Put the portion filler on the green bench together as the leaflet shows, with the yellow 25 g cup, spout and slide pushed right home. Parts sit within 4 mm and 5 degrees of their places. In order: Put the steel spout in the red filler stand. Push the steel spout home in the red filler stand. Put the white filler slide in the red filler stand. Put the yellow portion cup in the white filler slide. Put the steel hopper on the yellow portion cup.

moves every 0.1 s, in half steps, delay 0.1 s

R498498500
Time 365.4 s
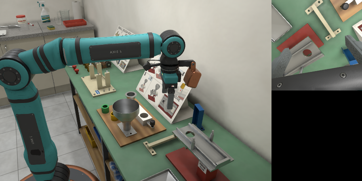C530 R529621436500600500496500600110

E510496
E535487
E569474
E602462
E623454
E627452
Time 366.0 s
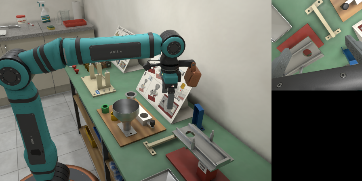C530 R529621437500600500496500600110

E612458
E579470
hold
hold
hold
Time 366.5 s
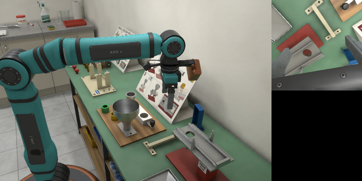C530 R529621437500600500496500600110

hold
hold
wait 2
E490504
E465514
E431528
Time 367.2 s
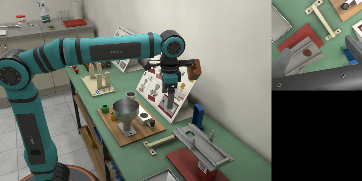C530 R529621437500600500496500600110

E399540
E382547
E384546
E407537
hold
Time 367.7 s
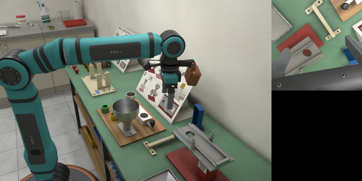C530 R529621437500600500496500600110

hold
hold
hold
hold
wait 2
R487504519500488500460
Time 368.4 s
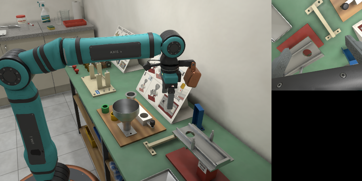C530 R529621437500600500496500600110

R476512541500474500460
R456524578500454500460
R442536607500436500460
R430544631500420500463
R421550646500412500500
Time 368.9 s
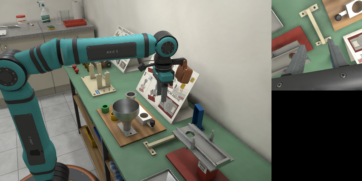C530 R524625448500600499472501596033

R416552653501406498500
R416552657500406500500
R417552656501404498500
R416554657502404501500
R416554657503404500500
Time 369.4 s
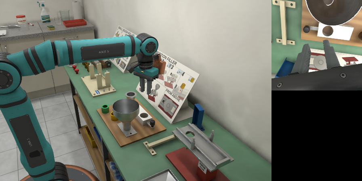C530 R509635477501600498422502562027

R414554657501404502500
R415554657503404501500
R416554654502406499500
R423552647502412500500
R428550630502420500500
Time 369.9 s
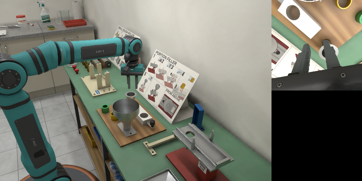C530 R493646507502600499400502504027

R446548597502440502500
R464544564502460502500
R481532533
hold
hold
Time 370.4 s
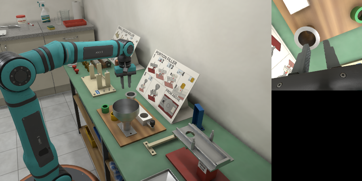C530 R485655523502600500404501471027

R498500499
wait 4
R497496497
hold
hold
R497514495
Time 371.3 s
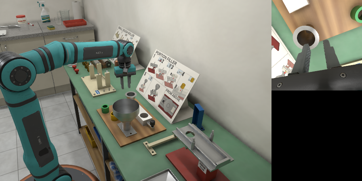C530 R484655523501600500405501470027

R499532496501500498500
R499552496
R499560496
R499560497
R499552497
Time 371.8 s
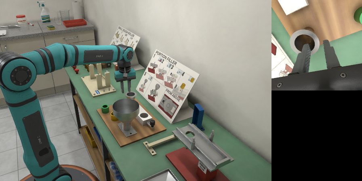C530 R484663523502600500405502470027

R499534497
hold
hold
hold
R498498499502500501473
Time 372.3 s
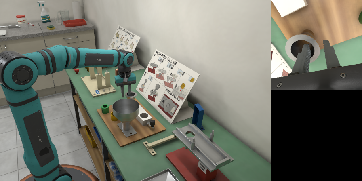C530 R484669523502600500405502470027

hold
hold
R499498497
hold
hold
R499478497
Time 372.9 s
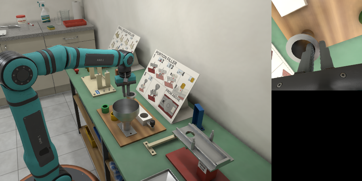C530 R485669523502600501405502470013

R499456497
R501434490
R503424478500498500500
R513420452
R521416425500496500500
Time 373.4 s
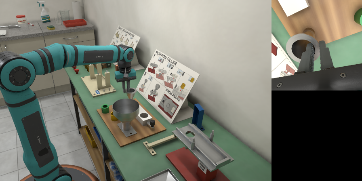C530 R485660521502600501405502470013

R530406398
R535398379498496499500
R539390368499496497500
R542390360499494497500
R543396354
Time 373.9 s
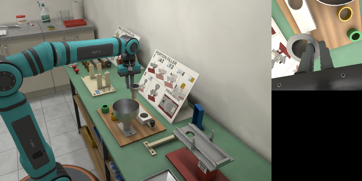C530 R491642501502600502405502467013

R544404350498494499500
R545418344
R548432339498494499500
R550452333498494499500
R553472328498494499500
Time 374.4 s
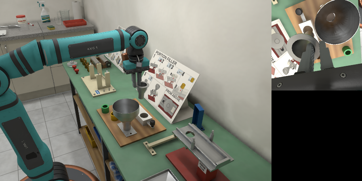C530 R500626473502600502407502464012

R553492325496494499500
R553512325496494499500
R551532329496494498500
R551548333498494499500
R549562336498494499500
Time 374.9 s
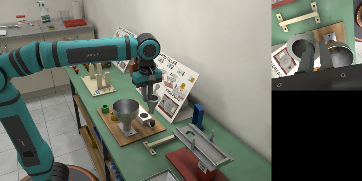C530 R511626440502600502408502460012

R549570340498494499500
R543574351
R540572366496496498500
R529566401
R517556435
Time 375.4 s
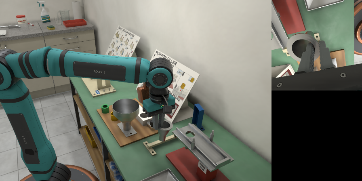C530 R520639412502600502410503457012

R507540466498498499500
hold
hold
hold
hold
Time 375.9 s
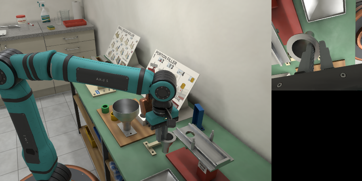C530 R521646406502600501410502456012

hold
hold
hold
R498498504
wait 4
R499516502501500498500
R501536503503500495500
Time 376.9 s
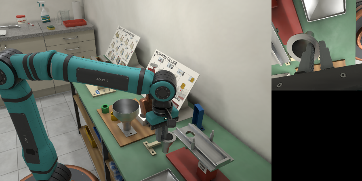C530 R521646406502600501410502456012

R502560505504500493500
R505568507504502491500
R514558512504502491500
R526540515
R542520523
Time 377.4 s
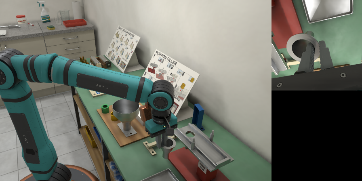C530 R522656407506600503410507457012

R555508529
R557500529
R551498527
R542498523
R535500519
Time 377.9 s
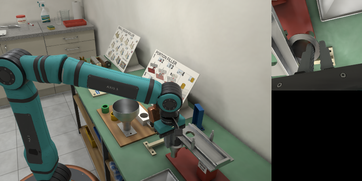C530 R532659412507600504410508457012

R526502515
R517504510
hold
hold
hold
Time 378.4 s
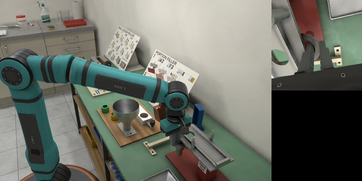C530 R537660414507600504410508457012

R500498500
hold
hold
R498498499500500500510
R497498501500500500503
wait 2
